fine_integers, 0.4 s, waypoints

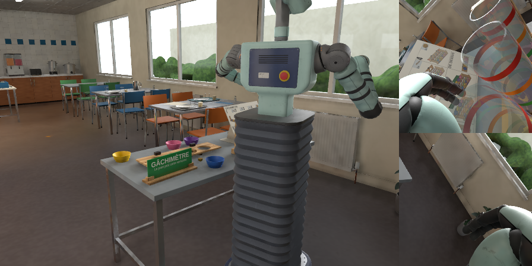R 443 -270 411, 0 1 -100, 100 4 0, 76, tips 13 -8 104, 18 81 106, 3 81 105. L 465 256 249, 2 1 -100, -92 -39 -2, 81, tips 12 16 100, 18 -88 103, 2 -86 104. Base. Camera -1374 -499 621, 79 56 -25, 57 -82 -1
44335,-27007,41108,-21754,-22543,-40,7626,1292,-798,10401,1791,8055,10563,344,8122,10494,46523,25610,24911,-26044,17300,-135,8060,1206,1577,10007,1803,-8753,10339,224,-8643,10434,0,0,0

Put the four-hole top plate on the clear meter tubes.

47212,-21381,44312,-21393,-22909,-16,4492,1310,1160,10447,1790,6776,10527,346,6878,10507,47674,23181,32533,-25761,17883,-122,8060,1083,2647,9321,1806,-10262,9602,324,-10243,9734,-12,3,1
